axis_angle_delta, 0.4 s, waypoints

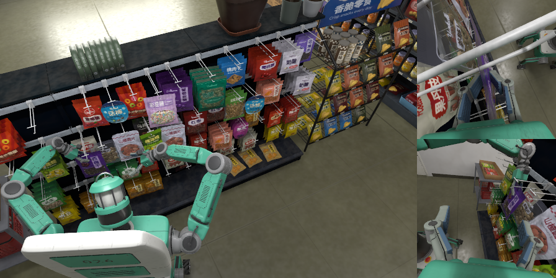R 450 36 1093, -7 91 -42, 100 8 0, 116. L 611 352 956, 10 -54 -84, -98 -19 0, 14. Base. Camera -496 -367 2389, 65 -2 -76, -5 -100 -2

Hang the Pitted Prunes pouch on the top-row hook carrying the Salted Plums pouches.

right position: 0.0 0.0 0.0
left position: 0.0 -0.2 -0.4; rotation: 0.30 -0.95 0.06 0.2
base: 0.0 0.0 0.0
